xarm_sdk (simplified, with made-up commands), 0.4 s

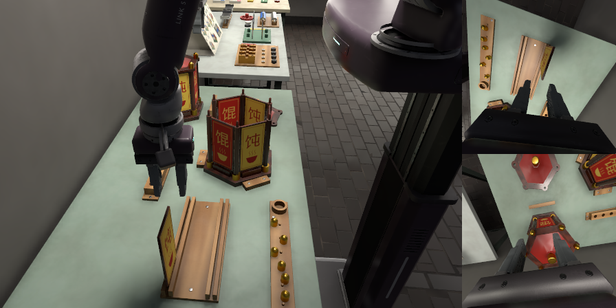R 497 -436 319, 1 0 -100, 3 100 0, 55. L 459 277 227, 0 -1 -100, 100 9 0, 35. Base. Camera 324 734 646, 4 -80 -59, -100 -6 1
right.set_servo_cartesian([497.3, -436.1, 318.8, -179.8, 0.6, 178.3])
right.set_gripper_position(496)
left.set_servo_cartesian([458.5, 277.4, 227.5, 179.9, 0.5, 95.0])
left.set_gripper_position(313)
base.move(0.0, 0.0, 0.0)

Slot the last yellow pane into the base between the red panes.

right.set_servo_cartesian([497.5, -435.5, 318.9, -179.8, 0.5, 178.3])
left.set_servo_cartesian([468.3, 318.9, 167.6, 179.6, 0.0, 88.4])
base.move(-0.1, 0.2, 0.0)
